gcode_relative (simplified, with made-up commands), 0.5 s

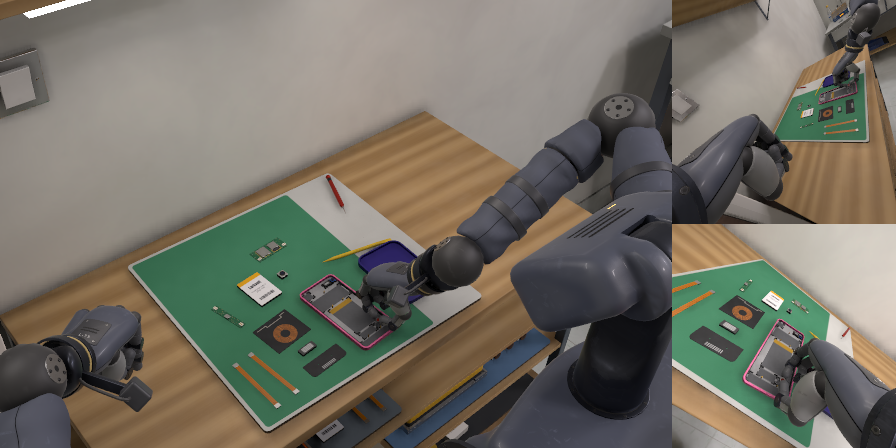R 471 -77 815, 1 10 -99, 99 11 2, 0, tips 17 36 106, 19 56 108, 7 43 68, -10 41 61, -21 40 55. L 478 330 1000, 17 -23 -96, -59 75 -29, 0, tips 21 -44 80, 17 -48 125, 6 -44 74, -10 -40 66, -22 -39 60. Base. Camera -167 533 1796, 59 -47 -66, -61 -79 2

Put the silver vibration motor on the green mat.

T1 G91 G1 X-0.7 Y0.1 Z4.6
